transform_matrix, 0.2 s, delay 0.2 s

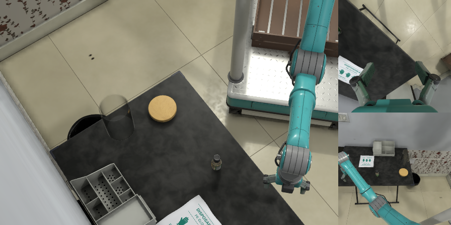R 1023 -43 133, 0 0 -100, 0 100 0, 96. Camera 1603 -193 1797, -42 -13 -90, -19 98 -6
matrix: -1.000 0.000 -0.001 1.023 0.000 1.000 0.000 -0.043 0.001 0.000 -1.000 0.133; gripper: 0.096

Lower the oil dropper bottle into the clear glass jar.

matrix: -1.000 0.009 0.025 1.021 0.009 1.000 -0.002 -0.045 -0.025 -0.002 -1.000 0.133; gripper: 0.056
